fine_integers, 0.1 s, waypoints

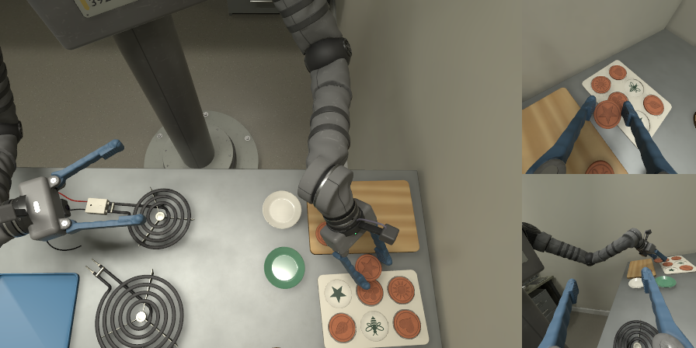R 406 -135 228, 7 100 -7, 99 -8 -13, 124. L 724 226 63, 66 22 -72, 31 -95 -1, 52. Camera 683 -4 826, -30 14 -94, 43 90 0
40621,-13523,22821,-13703,-11223,-11349,12400,72398,22605,6345,-27720,-4382,-11116,5227

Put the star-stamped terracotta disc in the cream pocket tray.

40621,-13541,22821,-13703,-11217,-11356,12400,74462,15136,5174,-28198,-3114,-11432,4845
